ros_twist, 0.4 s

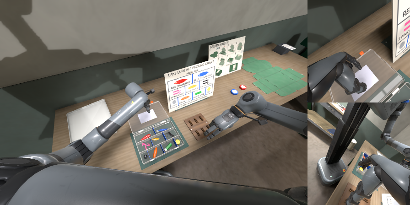R 377 -300 155, -6 5 -100, -50 86 7, 96, tips 17 -13 122, 29 105 124, 6 107 125, -13 40 66. L 522 89 98, -31 -37 -88, -86 -29 42, 26, tips 17 -16 124, 26 -74 125, 6 -43 75, -13 -40 67. Base. Head 6 54. Camera 123 8 728, 58 6 -81, 10 -99 0

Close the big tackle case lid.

right_twist: {linear: {x: 0.000, y: 0.000, z: 0.000}, angular: {x: 0.00, y: 0.00, z: 0.00}}
right_gripper: {position: 0.096}
right_thumb: {thumb_x: 0.000, thumb_y: 0.000, thumb_z: 0.000}
right_index: {index_x: 0.000, index_y: 0.000, index_z: 0.000}
right_middle: {middle_x: 0.000, middle_y: 0.000, middle_z: 0.000}
right_ring: {ring_x: 0.000, ring_y: 0.000, ring_z: 0.000}
left_twist: {linear: {x: 0.125, y: 0.069, z: -0.045}, angular: {x: 0.10, y: 0.24, z: -0.33}}
left_gripper: {position: 0.023}
left_thumb: {thumb_x: 0.000, thumb_y: -0.012, thumb_z: -0.001}
left_index: {index_x: 0.001, index_y: -0.001, index_z: -0.001}
left_middle: {middle_x: 0.000, middle_y: 0.000, middle_z: 0.001}
left_ring: {ring_x: 0.000, ring_y: 0.000, ring_z: 0.001}
cmd_vel: {linear: {x: 0.000, y: 0.000}, angular: {z: 0.000}}
head: {pan: 0.00, tilt: 0.00}
